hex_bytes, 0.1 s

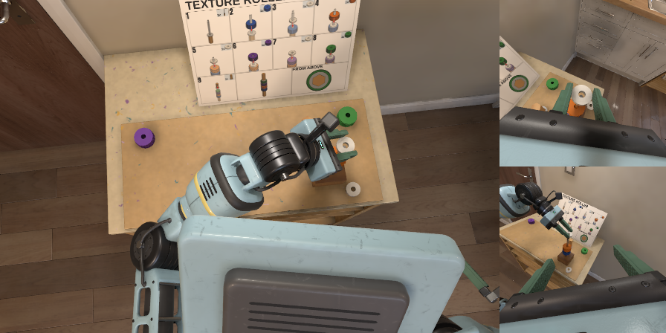R 371 624 49, -43 42 80, 69 -41 59, 110. L 197 780 239, 75 59 29, 35 1 -94, 37. Base. Camera 1030, 0 97 24, 100 0 0

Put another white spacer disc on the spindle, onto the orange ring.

8008008008008008000007CD7F8819800800800C09800800800
